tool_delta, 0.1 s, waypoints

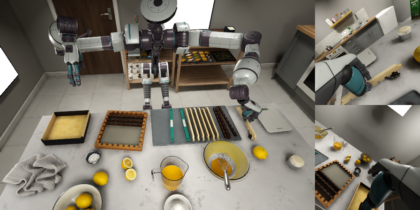R -421 550 802, -1 100 -1, 10 0 -99, 119, tips 21 -14 152, 30 130 154, 6 130 155. L 579 851 750, 2 100 3, -100 3 -7, 4, tips 22 -46 153, 30 -71 154, 6 -71 154. Base. Camera 913, 0 70 72, 100 0 0

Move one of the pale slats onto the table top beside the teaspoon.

R500500500501501500500i500500500m500500500 L504501508506503501496t501485495i499510496m501507497 B500500500
